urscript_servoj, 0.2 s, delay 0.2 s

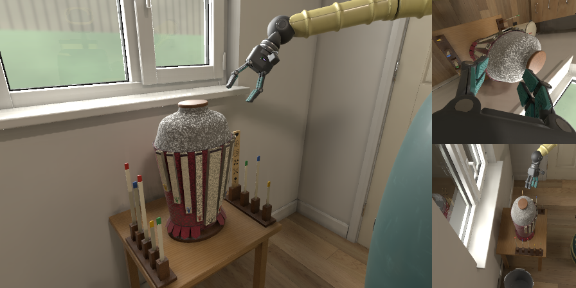R joints 145 41 45 109 -32 -47 71, 701 -85 488, 16 57 -80, 51 65 56, 70. Torso joints 430. Base. Camera 57 496 627, 75 -56 -35, -60 -80 0
servoj([2.5335, 0.7230, 0.7920, 1.9031, -0.5549, -0.8127, 1.2330])
rq_move(95)
set_torso([0.430])
set_base([0.000, 0.000, 0.0000])

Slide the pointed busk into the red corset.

servoj([2.5427, 0.6390, 0.7672, 1.8362, -0.6735, -0.9326, 1.0749])
rq_move(102)
